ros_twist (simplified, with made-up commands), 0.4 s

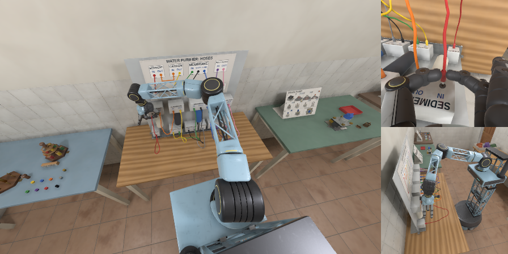R 785 286 1160, 14 -13 -98, 8 99 -12, 7, tips 0 -18 158, 30 108 170, 0 13 160, -30 94 176. Base. Head -16 50. Camera 15 183 1894, 62 -18 -77, -28 -96 0

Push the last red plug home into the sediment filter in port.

twist: {linear: {x: 0.000, y: 0.000, z: 0.000}, angular: {x: 0.00, y: 0.00, z: 0.00}}
gripper: {position: 0.000}
thumb: {thumb_x: 0.000, thumb_y: 0.000, thumb_z: 0.000}
index: {index_x: 0.000, index_y: 0.000, index_z: 0.000}
middle: {middle_x: 0.000, middle_y: 0.000, middle_z: 0.000}
ring: {ring_x: 0.000, ring_y: 0.000, ring_z: 0.000}
cmd_vel: {linear: {x: 0.000, y: 0.000}, angular: {z: 0.000}}
head: {pan: 0.00, tilt: 0.00}
